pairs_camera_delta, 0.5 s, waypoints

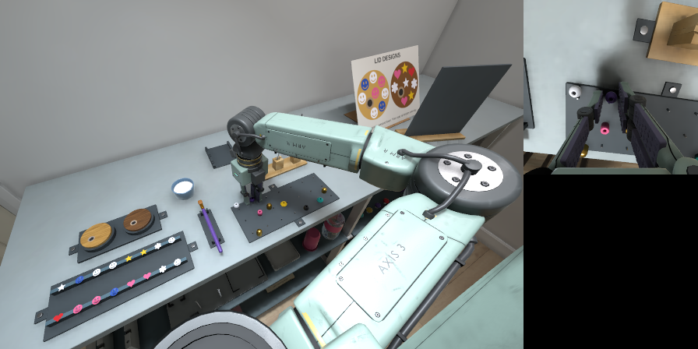R -31 67 643, 0 71 71, 80 -42 42, 22. Base. Head -28 45. Camera 524, 0 -71 -71

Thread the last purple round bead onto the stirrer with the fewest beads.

position x=+0 y=+1 z=+1 rotation rx=+0.1 ry=+0.0 rz=+0.0 grip=-11 | base forward=+0 left=+0 turn_left=+0.0
